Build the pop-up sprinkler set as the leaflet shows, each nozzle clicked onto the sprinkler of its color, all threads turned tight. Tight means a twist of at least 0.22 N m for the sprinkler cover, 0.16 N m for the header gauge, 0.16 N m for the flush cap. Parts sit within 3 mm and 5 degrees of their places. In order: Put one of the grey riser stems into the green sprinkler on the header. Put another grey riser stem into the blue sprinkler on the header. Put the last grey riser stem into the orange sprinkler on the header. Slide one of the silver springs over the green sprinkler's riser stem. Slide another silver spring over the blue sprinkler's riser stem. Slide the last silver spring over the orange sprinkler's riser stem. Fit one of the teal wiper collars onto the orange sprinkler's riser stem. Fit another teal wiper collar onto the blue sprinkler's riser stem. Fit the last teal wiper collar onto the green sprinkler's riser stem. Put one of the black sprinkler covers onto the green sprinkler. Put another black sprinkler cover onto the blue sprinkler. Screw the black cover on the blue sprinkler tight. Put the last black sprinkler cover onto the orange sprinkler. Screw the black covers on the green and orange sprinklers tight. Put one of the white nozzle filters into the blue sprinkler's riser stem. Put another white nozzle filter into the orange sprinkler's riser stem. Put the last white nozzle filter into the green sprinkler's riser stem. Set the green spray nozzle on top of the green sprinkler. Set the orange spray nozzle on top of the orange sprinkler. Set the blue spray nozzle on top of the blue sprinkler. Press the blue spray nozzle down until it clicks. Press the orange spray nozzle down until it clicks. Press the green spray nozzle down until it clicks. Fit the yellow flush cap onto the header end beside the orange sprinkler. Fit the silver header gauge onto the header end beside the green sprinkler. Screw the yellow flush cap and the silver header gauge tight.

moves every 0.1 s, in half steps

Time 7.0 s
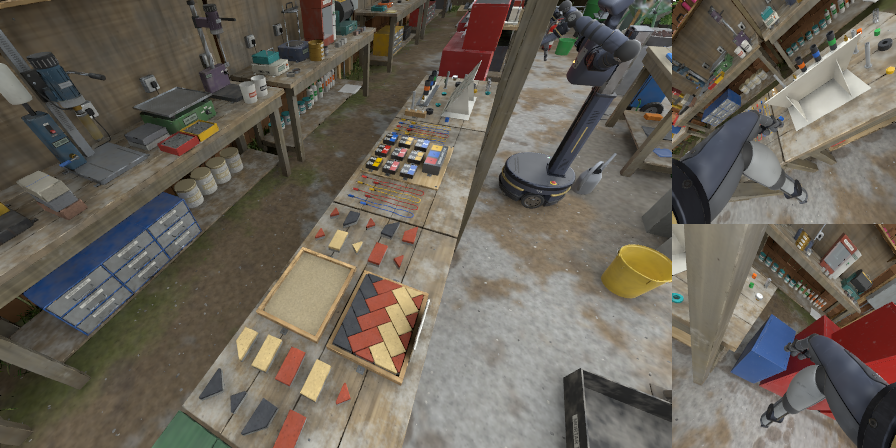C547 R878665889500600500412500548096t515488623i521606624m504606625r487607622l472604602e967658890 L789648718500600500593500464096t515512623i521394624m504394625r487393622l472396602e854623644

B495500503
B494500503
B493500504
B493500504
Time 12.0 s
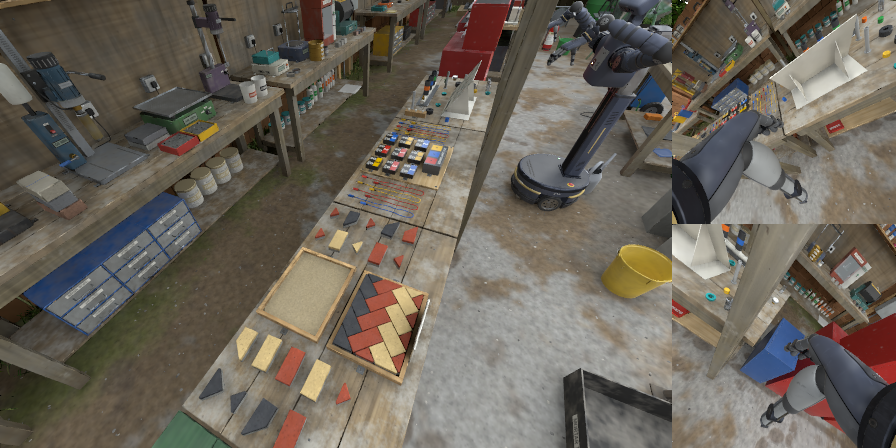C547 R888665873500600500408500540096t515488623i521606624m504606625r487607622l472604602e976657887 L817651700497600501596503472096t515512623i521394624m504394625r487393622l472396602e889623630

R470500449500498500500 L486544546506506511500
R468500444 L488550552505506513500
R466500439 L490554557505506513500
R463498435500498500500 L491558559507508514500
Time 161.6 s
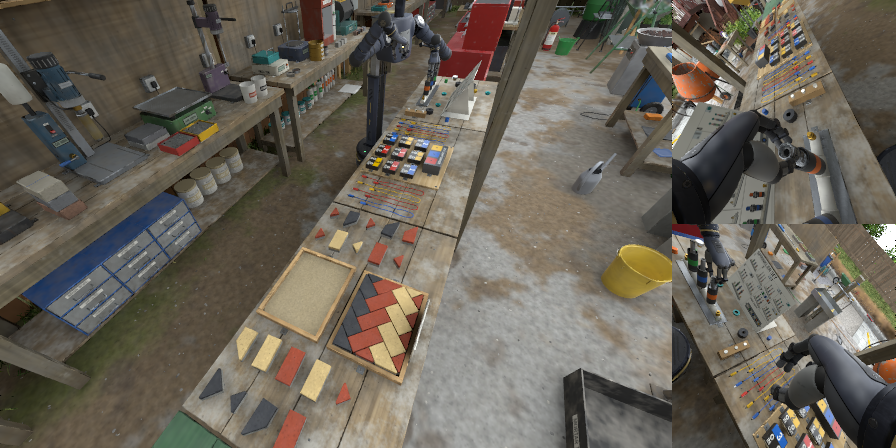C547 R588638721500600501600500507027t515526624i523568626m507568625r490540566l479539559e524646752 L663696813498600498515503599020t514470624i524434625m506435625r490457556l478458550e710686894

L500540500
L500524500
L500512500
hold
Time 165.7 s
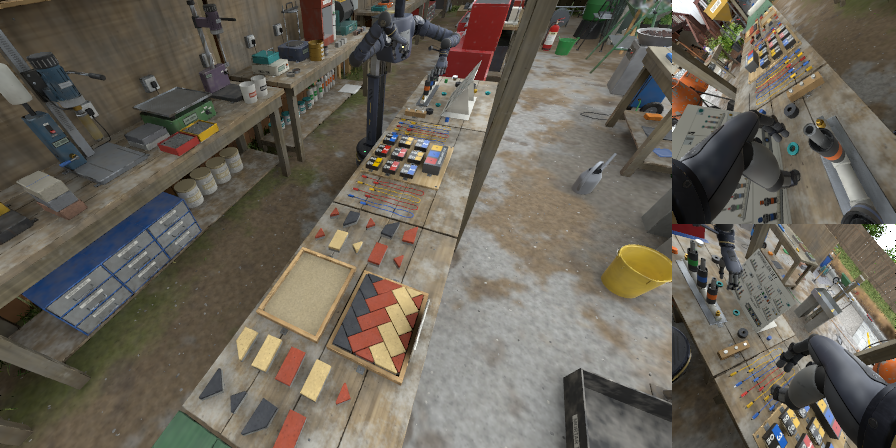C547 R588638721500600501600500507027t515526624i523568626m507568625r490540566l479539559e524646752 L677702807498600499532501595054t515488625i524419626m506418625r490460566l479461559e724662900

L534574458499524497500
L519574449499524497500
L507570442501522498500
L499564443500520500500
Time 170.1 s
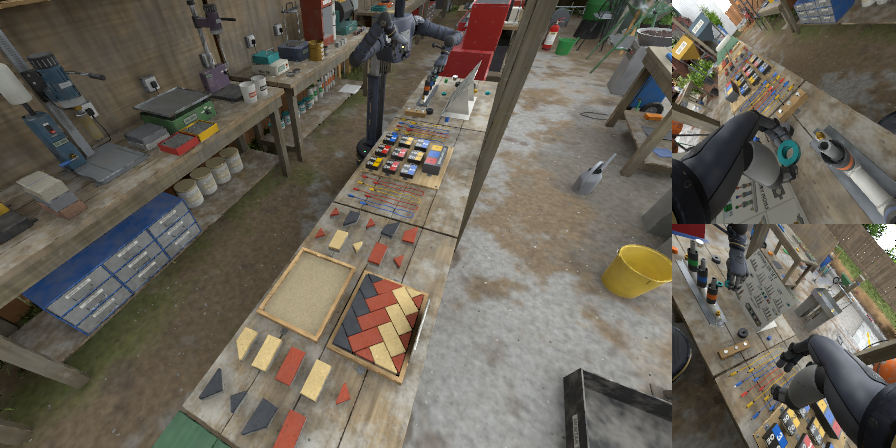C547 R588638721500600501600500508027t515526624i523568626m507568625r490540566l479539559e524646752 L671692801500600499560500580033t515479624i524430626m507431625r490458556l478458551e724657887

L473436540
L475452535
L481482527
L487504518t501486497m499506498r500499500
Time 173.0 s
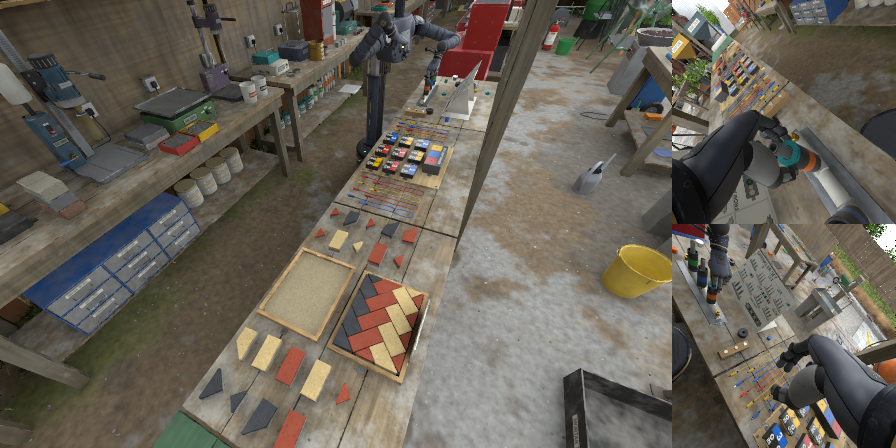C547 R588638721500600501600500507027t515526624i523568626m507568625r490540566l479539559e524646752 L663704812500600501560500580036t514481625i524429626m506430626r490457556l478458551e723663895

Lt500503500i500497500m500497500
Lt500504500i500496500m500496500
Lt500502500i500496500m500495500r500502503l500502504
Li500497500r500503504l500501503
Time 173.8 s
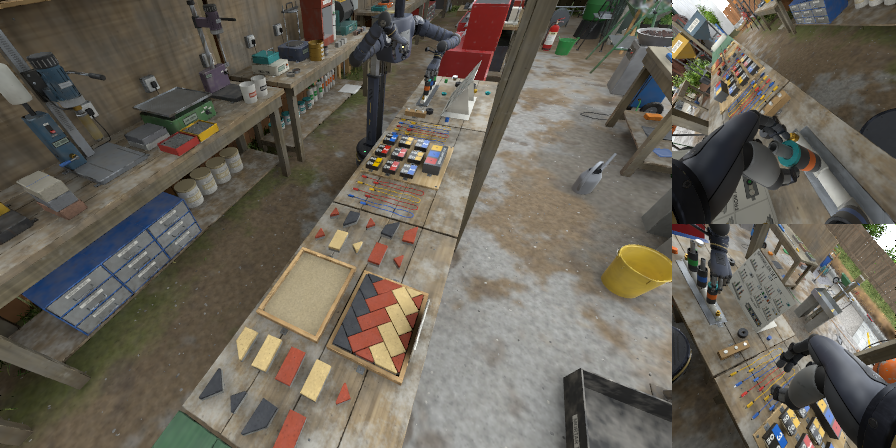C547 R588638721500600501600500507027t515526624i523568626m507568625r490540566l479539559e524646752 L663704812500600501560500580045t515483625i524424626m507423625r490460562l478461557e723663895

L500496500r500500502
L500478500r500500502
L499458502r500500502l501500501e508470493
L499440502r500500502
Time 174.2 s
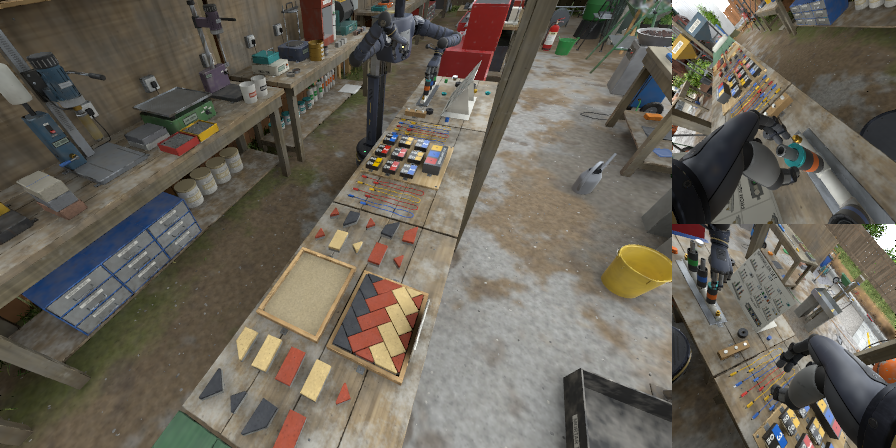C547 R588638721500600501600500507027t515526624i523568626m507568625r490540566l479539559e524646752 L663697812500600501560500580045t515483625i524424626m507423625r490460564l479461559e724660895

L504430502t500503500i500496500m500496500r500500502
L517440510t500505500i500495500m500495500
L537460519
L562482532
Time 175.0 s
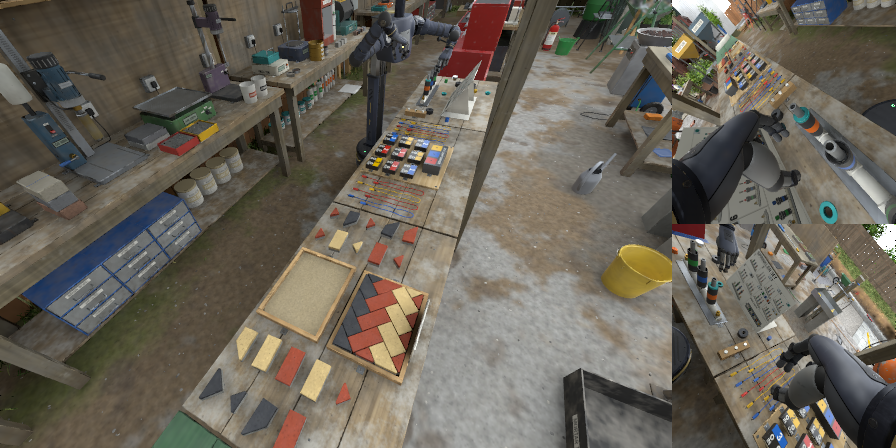C547 R588638722500600501600500507027t515526624i523568626m507568625r490540566l479539559e524646752 L686693824499600500560500580054t515488625i524419626m507418626r490460566l479461559e726653915

L562572532
L555580529501500498500
L551582527e487514534
L548584526e488514532
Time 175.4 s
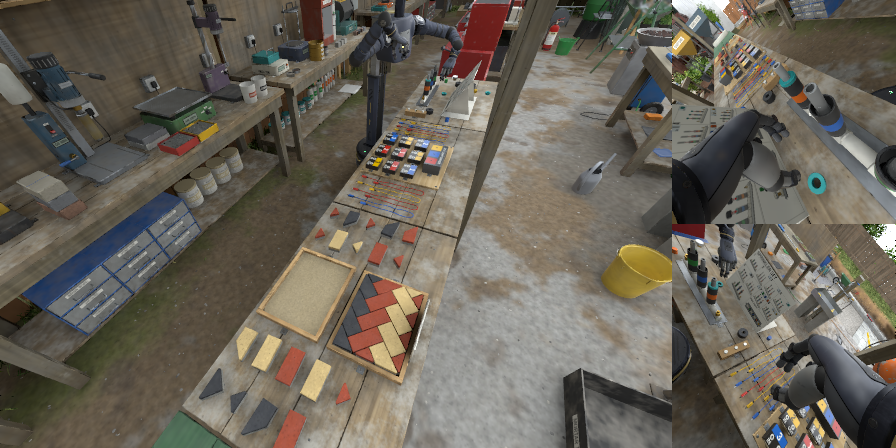C547 R588638721500600501600500507027t515526624i523568626m507568625r490540566l479539559e524646752 L698710831500600501560500580054t515488625i524419626m507418626r490460566l479461559e722657926

L544584524e488518521
L533576519
L525566513
L516554507
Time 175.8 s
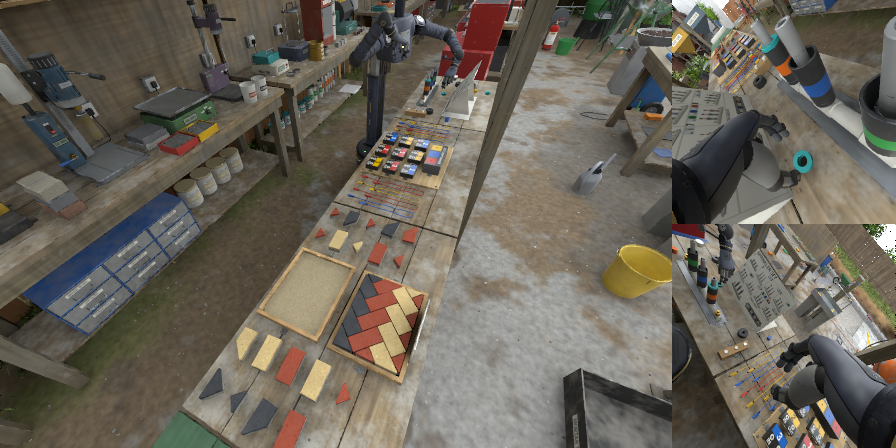C547 R588638721500600501600500507027t515526624i523568626m507568625r490540566l479539559e524646752 L705727835500600501560500580054t515488625i524419626m507418626r490460566l479461559e720662929

L508542506
L503522503
hold
hold
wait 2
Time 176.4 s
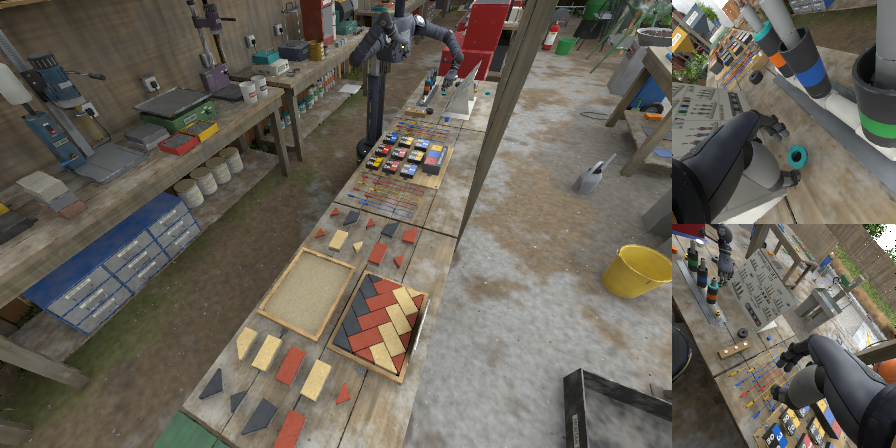C547 R588638721500600501600500507027t515526624i523568626m507568625r490540566l479539559e524646752 L706731835500600501560499580054t515488625i524419626m507418626r490460566l479461559e719664929

L501510498
L501520498498500499500
L501528498
L500532500
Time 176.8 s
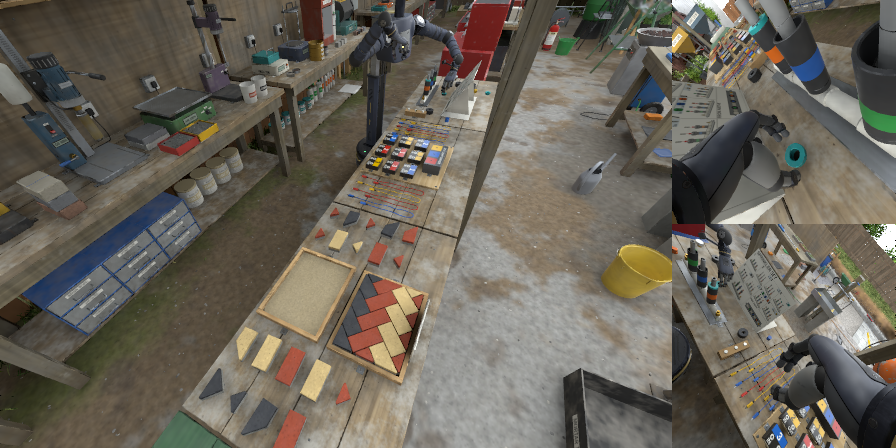C547 R588638721500600501600500507027t515526624i523568626m507568625r490540566l479539559e524646752 L706735835500600500560500580054t515488625i524419626m507418626r490460566l479461559e719665928

L500528500
L500518500t500494500i500504500m500505500
L500512500i500505500
Lt500494500i500505500m500505500
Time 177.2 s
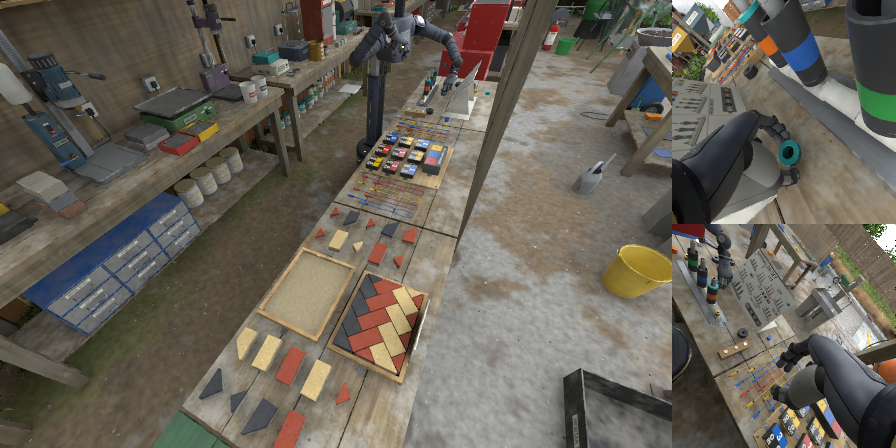C547 R588638721500600501600500507027t515526624i523568626m507568625r490540566l479539559e524646752 L706739835500600500560500580047t515484625i524422626m507422626r490460566l479461559e718667927

L500502500t500495500i500506500m500505500
Lt500496500i500506500m500505500
Lt500496500i500506500m500505500
Lt500499500i500501500m500505500
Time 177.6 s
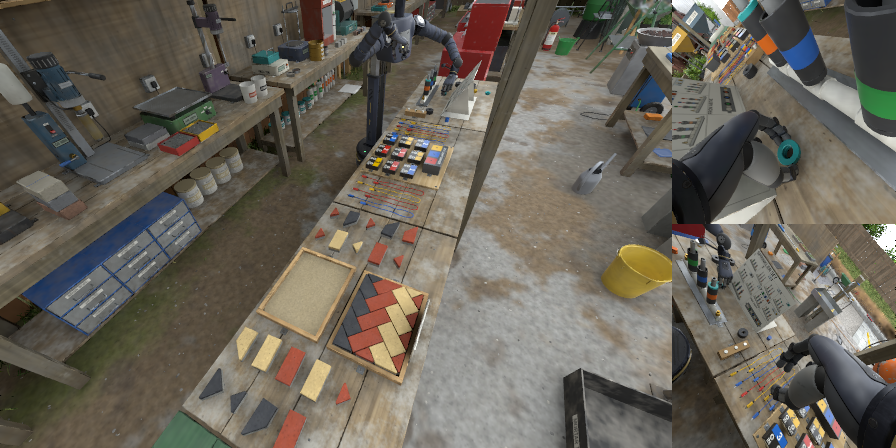C547 R588638721500600501600500507027t515526624i523568626m507568625r490540566l479539559e524646752 L706740835500600500560500580037t515480625i524428626m507428626r490460566l479461559e718668927

Lt500500499m500505500
Lm500506500
Lt500495499i499504499m500501499
Lt501488498i499506499m500503498r500500498l500500499
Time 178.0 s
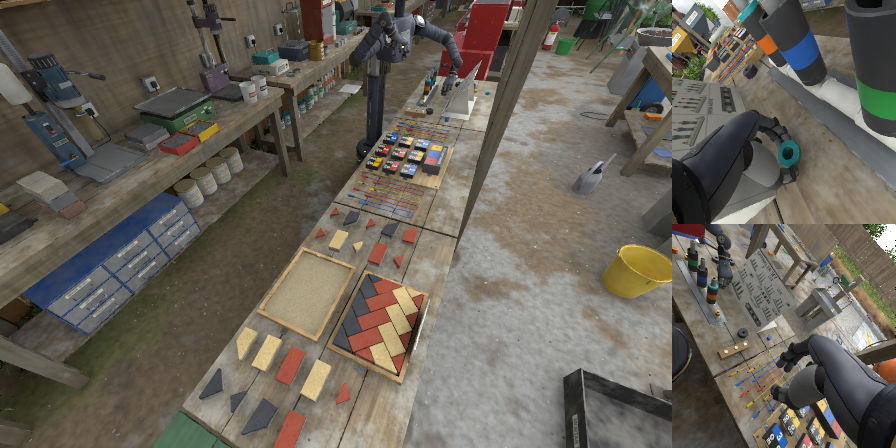C547 R588638721500600501600500507027t515526624i523568626m507568625r490540566l479539559e524646752 L706740835500600500560500580036t515481624i524429625m507432626r490460566l479461559e718668927

Lt501482497i499508498m499505497r500500497l500500497
Lt501482497i499508499m499507498
L499496502t501484497i499509498r500500497l501500497
L499482502m500507498r500500497
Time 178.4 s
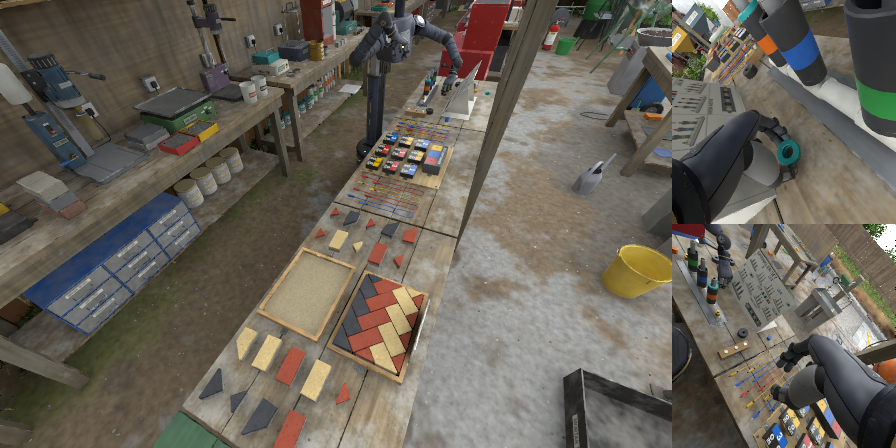C547 R588638721500600501600500507027t515526624i523568626m507568625r490540566l479539559e524646752 L706739835500600500560500580033t514478624i524429626m506431625r490460563l479461556e718667927

L497462501500502500500t502485497l501499498
L491442500499504502500r500500497l500500498
L484426502499504502500e509466509
L478412501500504500500r500499497l500500498
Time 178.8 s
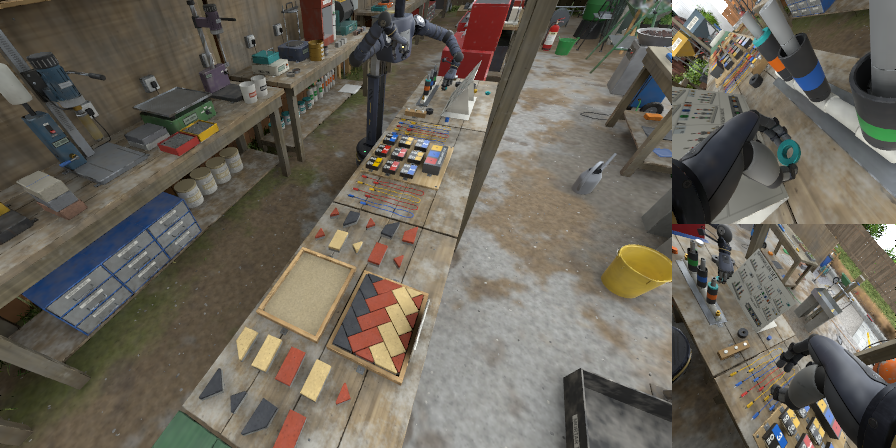C547 R588638721500600501600500507027t515526624i523568626m507568625r490540566l479539559e524646752 L704727835500600499562501579033t514478624i524429625m506431625r490460559l479460554e720662929

L473406501500506500500
L472402503502506501500
L470402504502506501500r499499499l500499499
L466404502500506500500
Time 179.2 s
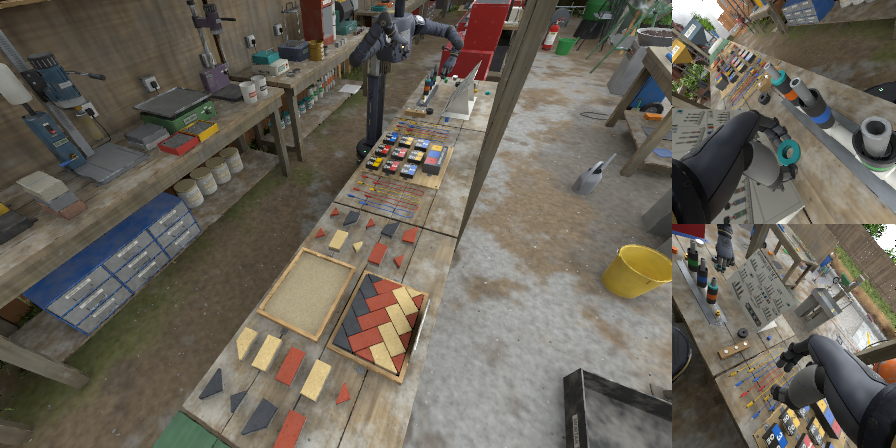C547 R588638721500600501600500507027t515526624i523568626m507568625r490540566l479539559e524646752 L698706836500600500565500576033t514478624i524429625m506431625r490459557l479460552e721655931

L462406502499506502500
L456412504501506503500r500499499l500499499
L451422506502506501500e511470485
L446442504500506500500
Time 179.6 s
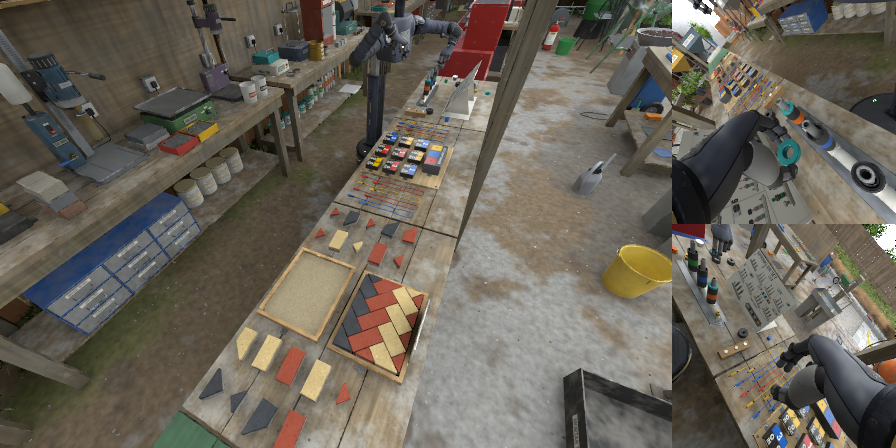C547 R588638721500600501600500507027t515526624i523568626m507568625r490540566l479539559e524646752 L689686837500600500568500573033t514478624i524429625m506431625r490458556l478458551e723649929

L446466504
L462496502501504503500
L479520502
L490518502
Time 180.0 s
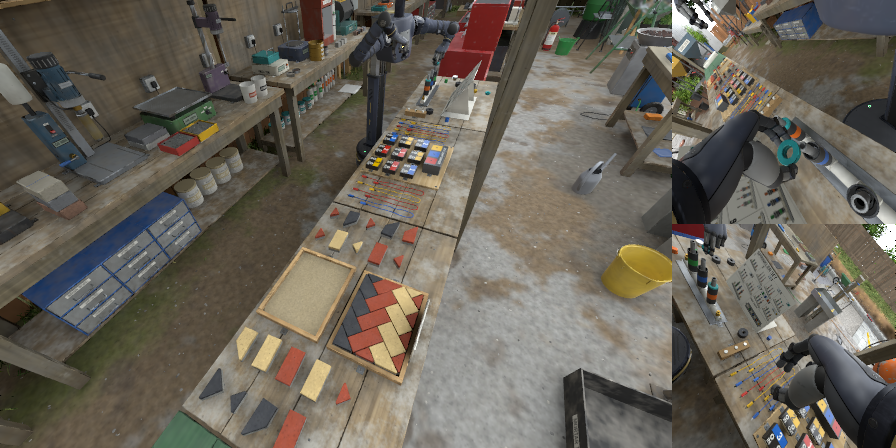C547 R588638721500600501600500507027t515526624i523568626m507568625r490540566l479539559e524646752 L680684837499600500571500571033t514478624i524429625m506431625r490458556l478458551e724649926

L497506501
hold
hold
L487508499498500499500
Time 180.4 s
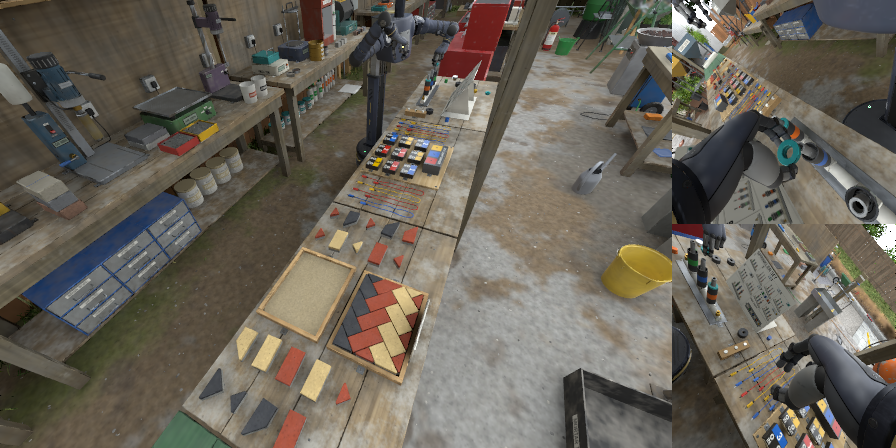C547 R588638721500600501600500507027t515526624i523568626m507568625r490540566l479539559e524646752 L679685837499600500570500571033t514478624i524429625m506431625r490458556l478458551e724649926

L479514497
L479516497
L486516498
L492516499
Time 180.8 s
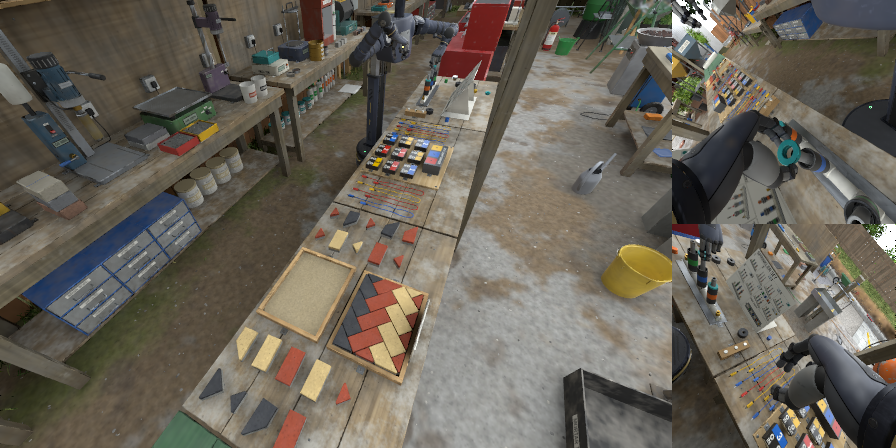C547 R588638721500600501600500507027t515526624i523568626m507568625r490540566l479539559e524646752 L675689837500600500571501571033t514478624i524429625m506431625r490458556l478458551e724651925

L497514501
L499514502
L500518500
L500530500501500498500
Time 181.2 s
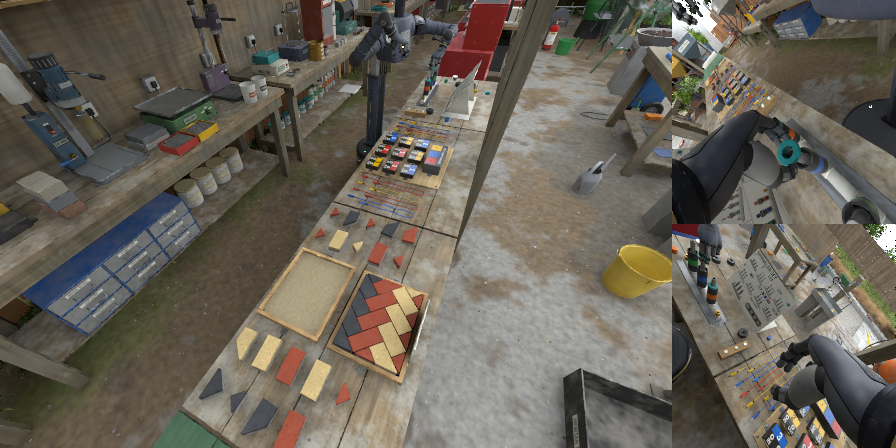C547 R588638721500600501600500507027t515526624i523568626m507568625r490540566l479539559e524646752 L675693836500600499570501571033t514478624i524429625m506431625r490458556l478458551e724653925

L502544501
L502548501
L500546500
L500532500
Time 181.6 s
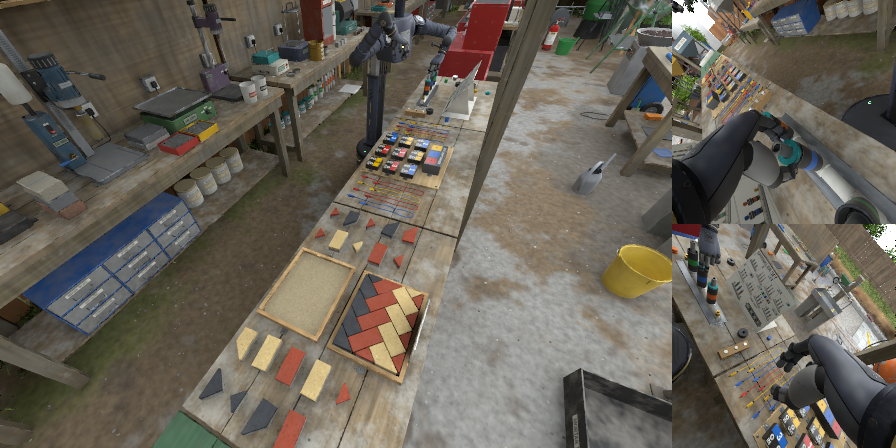C547 R588638721500600501600500507027t515526624i523568626m507568625r490540566l479539559e524646752 L675703837500600500571500571033t514478624i524429625m506431625r490458556l478458551e723657925

L500514500
hold
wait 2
Lt501492499i499505499m500503499
Lt500501500i500501500m500501500
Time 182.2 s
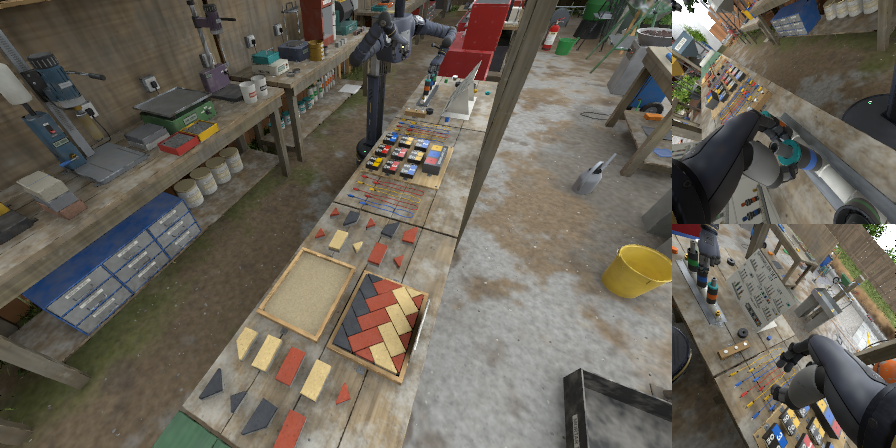C547 R588638721500600501600500507027t515526624i523568626m507568625r490540566l479539559e524646752 L675704836500600500571500571034t514479624i524429625m506431625r490458556l478458551e722657926

Lt500501500i500499500m500498500
Lt500502500i500497500m500497500
Lt500503500i500496500m500496500
Lt500504500i500495500m500494500r500501502l500501501
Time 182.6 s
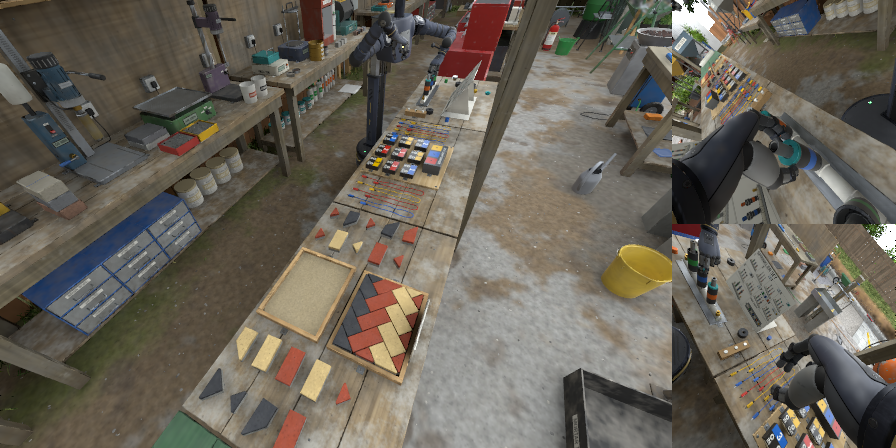C547 R588638721500600501600500507027t515526624i523568626m507568625r490540566l479539559e524646752 L675704837500600500571500571040t514482624i524425625m506428625r490458556l478458551e722658926

L500498500t500502500r500503503l501503503
Lt501501500i500499500r500501506l501502505
Lr500501504
Lr500500503l500500502
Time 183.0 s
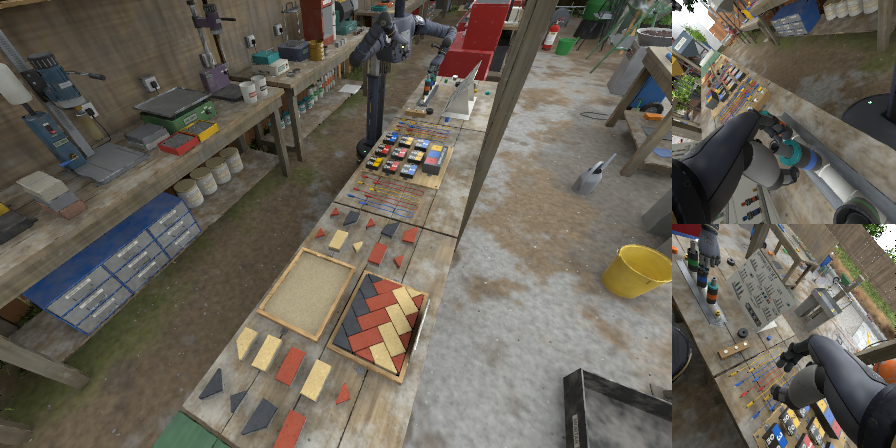C547 R588638721500600501600500507027t515526624i523568626m507568625r490540566l479539559e524646752 L675704837500600500570500571045t515484624i524423625m506424625r490460562l478461556e723657926

Lr500500502l500500502
Lr500500502
L500488500r500500502
L499468502r500500502l500500502
L499448502r500500502e508470497
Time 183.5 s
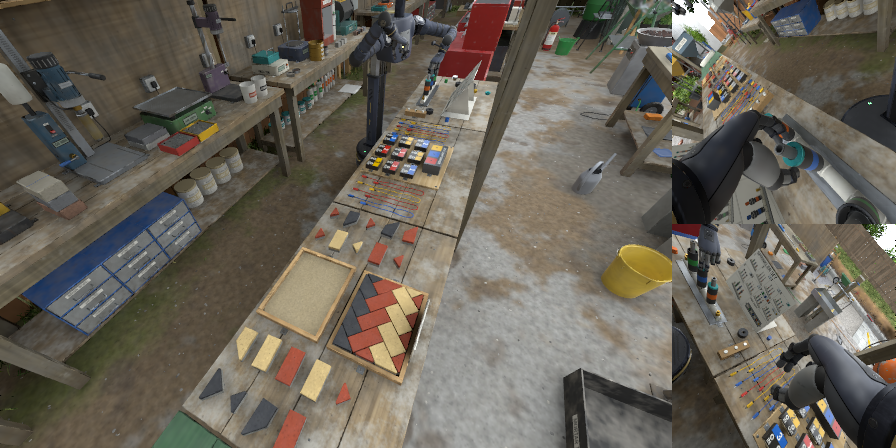C547 R588638721500600501600500507027t515526624i523568626m507568625r490540566l479539559e524646752 L675699837500600500571500571045t515484624i524423625m506424625r490460565l478461558e723656925

L500432500r500500502
L514436504500494500500t500505500i500495500m500495500l501500501
L538456513500486500500
L564476524500478500500t500504500
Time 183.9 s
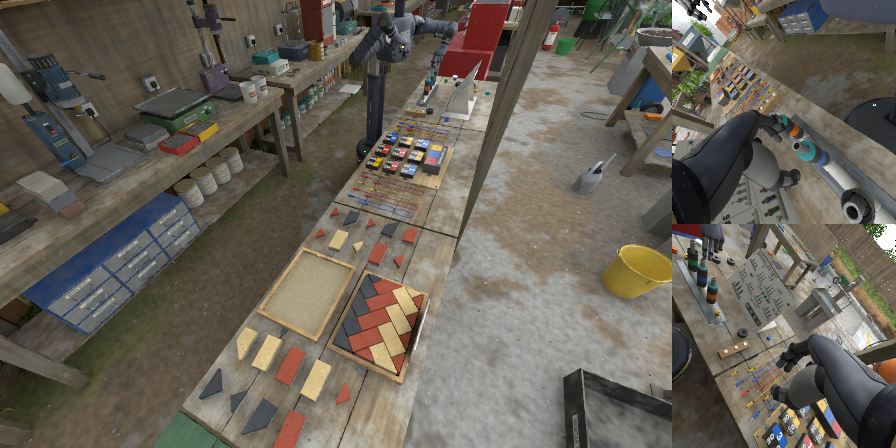C547 R588638721500600501600500507027t515526624i523568626m507568625r490540566l479539559e524646752 L681687838501600500565500576053t515487624i524419625m506419625r490460566l479461559e724649928

L585490532499472502500
L596500535499468502500m500499500
L598506535500468500500
L597508533501468498500
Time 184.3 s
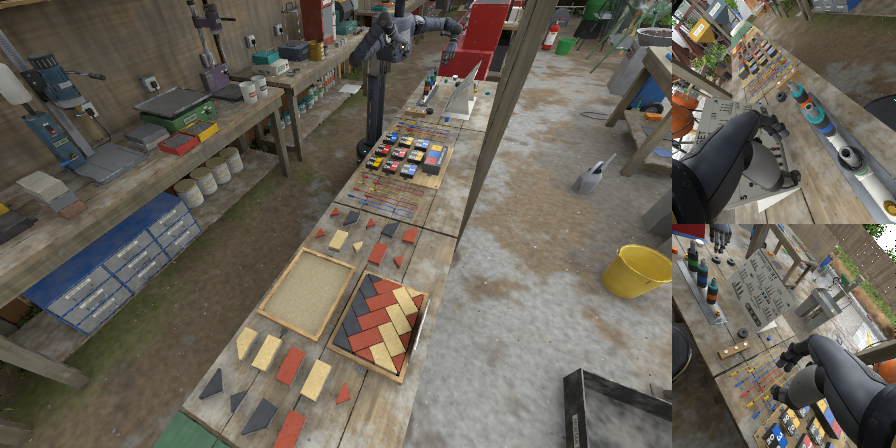C547 R588638721500600501600500507027t515526624i523568626m507568625r490540566l479539559e524646752 L702687846500600499545501589055t515488624i524418625m506418625r490460566l479461560e717645944

L596510530500468500500
L597512528500468500500
L599516525501468498500
L598520520501468498500
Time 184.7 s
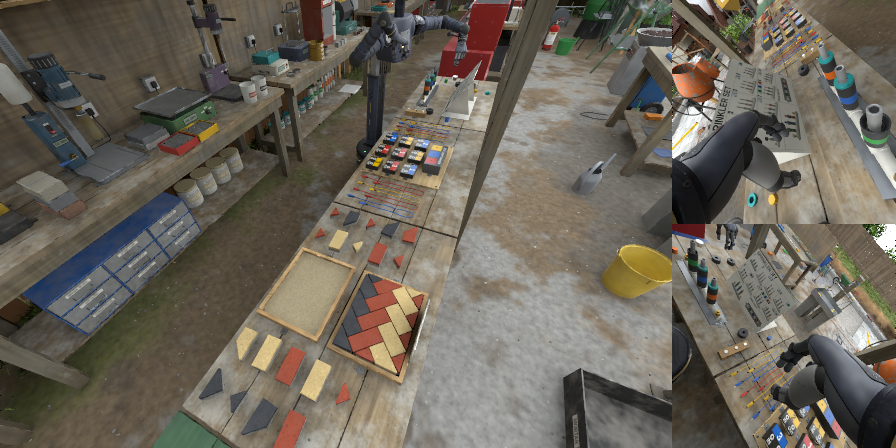C547 R588638721500600501600500507027t515526624i523568626m507568625r490540566l479539559e524646752 L723690852500600499522501598055t515488624i524418625m506418625r490460566l479461560e713643952

L600526512500468500500
L598532502500468500500
L592540491500468500500
L588546480501468498500e520516465
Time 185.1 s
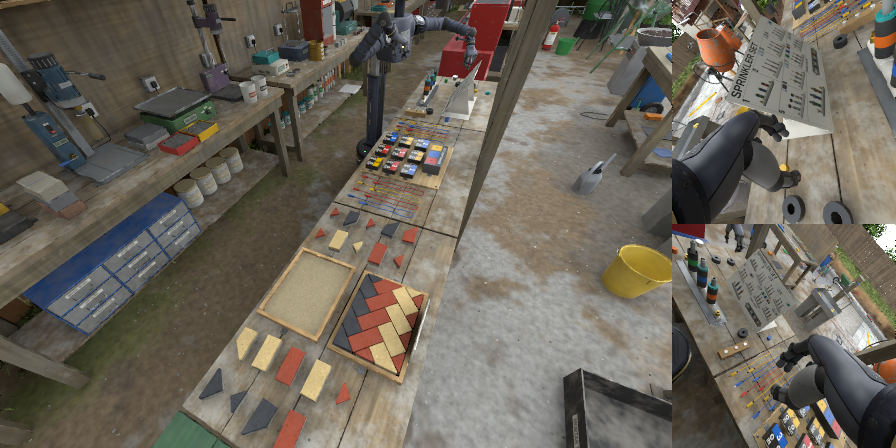C547 R588638721500600501600500507027t515526624i523568626m507568625r490540566l479539559e524646752 L745698852499600499497501600055t515488624i524418625m506418625r490460566l479461560e714645950

L583550467501468498500e525520454
L578552458501468498500e526524446
L576556458500468500500
L576554458499468497500
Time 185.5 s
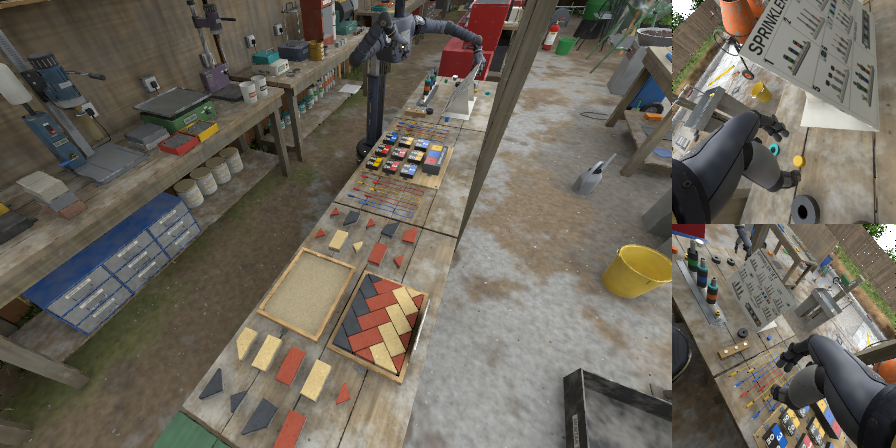C547 R588638721500600501600500507027t515526624i523568626m507568625r490540566l479539559e524646752 L762710844499600500473500596055t515488624i524418625m506418625r490460566l479461560e720650938

L574556457499468497500
L574554457499468497500
L574554457501470498500
L569552459500472500500
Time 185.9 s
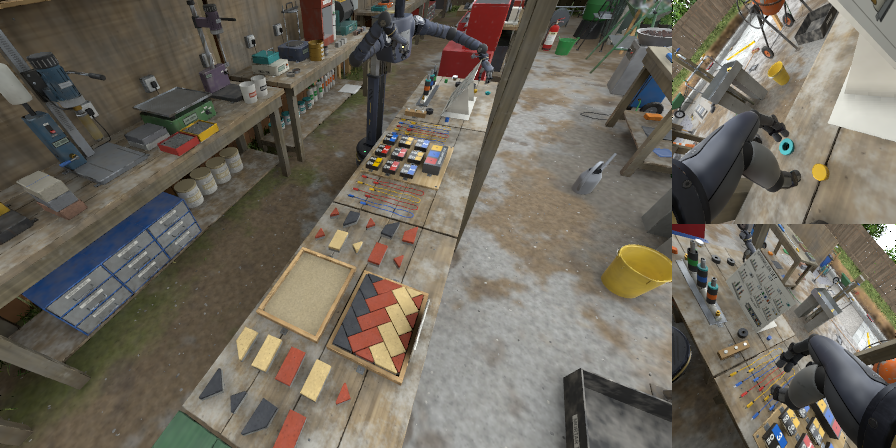C547 R588638721500600501600500507027t515526624i523568626m507568625r490540566l479539559e524646752 L779722835499600500451500587055t515488624i524418625m506418625r490460566l479461560e723657923

L560546464498474499500
L551538470499478497500
L545532474499480497500
L531522479501486498500
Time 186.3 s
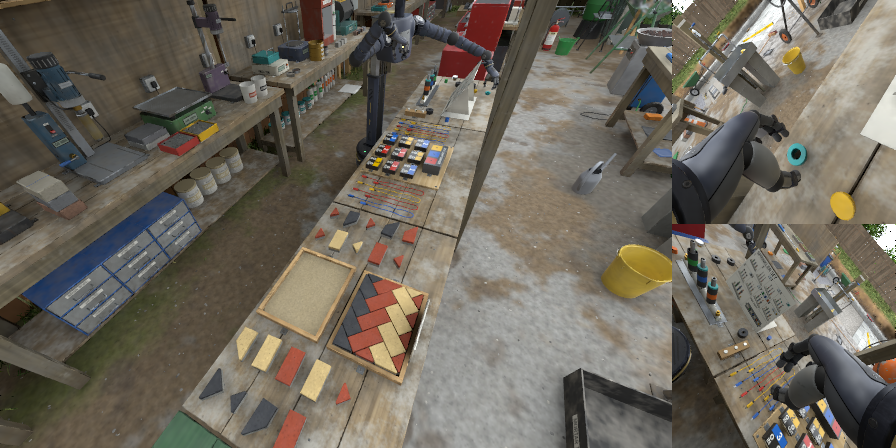C547 R588638721500600501600500507027t515526624i523568626m507568625r490540566l479539559e524646752 L790730830499600499438500578055t515488624i524418625m506418625r490460566l479461560e724662908

hold
hold
hold
hold
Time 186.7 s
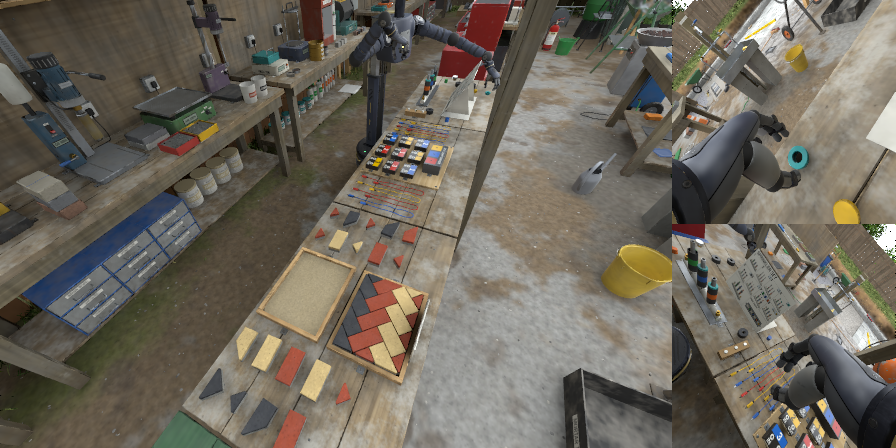C547 R588638721500600501600500507027t515526624i523568626m507568625r490540566l479539559e524646752 L791731829500600500437500577055t515488624i524418625m506418625r490460566l479461560e724663905

L501510498
L501520498
L498528499
L499532502
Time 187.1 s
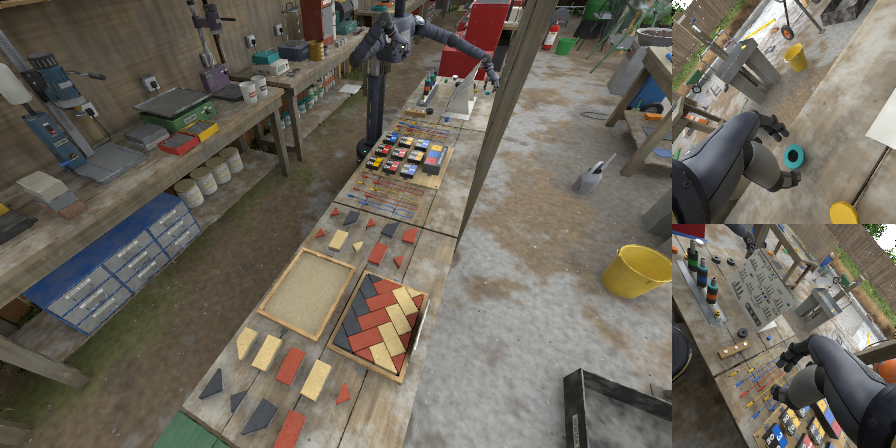C547 R588638721500600501600500507027t515526624i523568626m507568625r490540566l479539559e524646752 L791735829500600500437500578055t515488624i524418625m506418625r490460566l479461560e723665903

L499528502
L500520500t500496500i500504500m500504500
L500512500t500495500i500505500m500505500
L500506500t500495500i500505500m500505500
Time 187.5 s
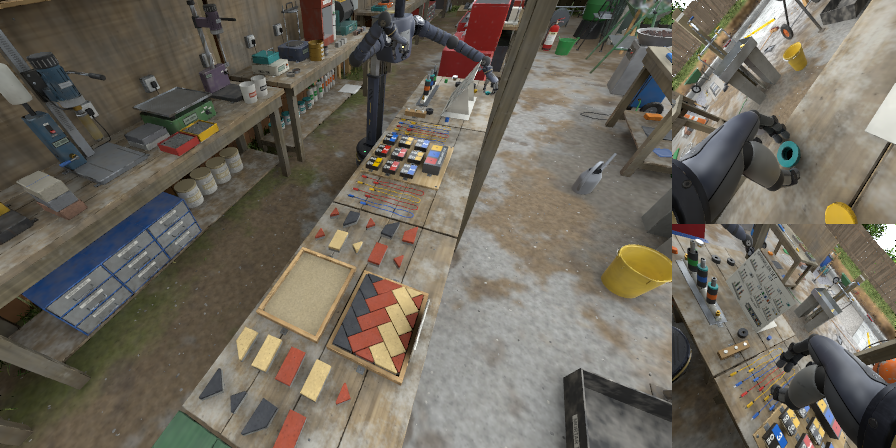C547 R588638721500600501600500507027t515526624i523568626m507568625r490540566l479539559e524646752 L791739829500600500437500577048t515485625i524422625m506422625r490460566l479461560e722667901

L500502500t500496500i500505500m500505500
Lt500496500i500505500m500505500
Lt500496500i500505500m500505500
Lt500496500i500505500m500505500
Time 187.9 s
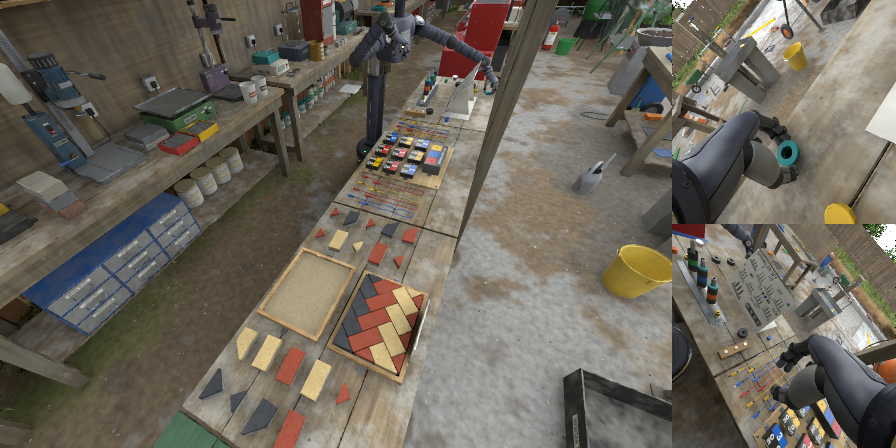C547 R588638721500600501600500507027t515526624i523568626m507568625r490540566l479539559e524646752 L791739829500600500437500577038t515481625i524428626m506428625r490460566l479461560e722667901

Lt500496500i500505500m500505500
Lt500501500i500501500m500502500
Lt500493499i499502499m500502499r500500499
Lt501486497i499505498m500504498r500500497l500500498
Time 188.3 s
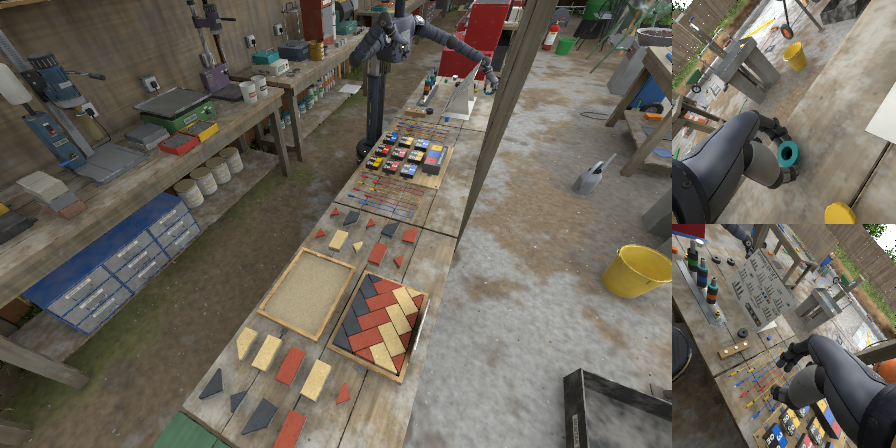C547 R588638721500600501600500507027t515526624i523568626m507568625r490540566l479539559e524646752 L791739829500600500437500578035t515480625i524430625m506430625r490460566l479461559e722667901

Lt501482496i499507498m500507497
Li499508499r500500497l501500497
L500496500i499509499m500508498r500500497
L497480503500502500500i499509498r500500497l501499497e507484514
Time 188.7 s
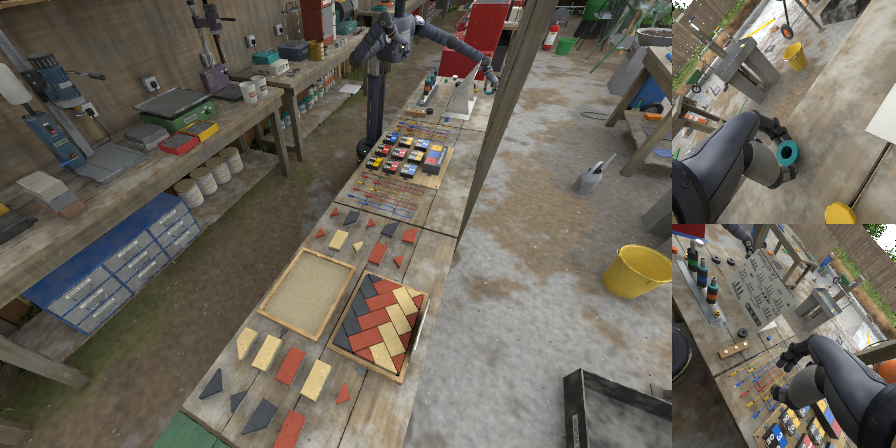C547 R588638721500600501600500507027t515526624i523568626m507568625r490540566l479539559e524646752 L791739829500600500437500578033t515478624i524430626m506430625r490460562l479461556e722667901

L490462507500508500500r500500497
L473452516500518500500
L452448529500528500500r500500497l500500498
L438448540500534500500
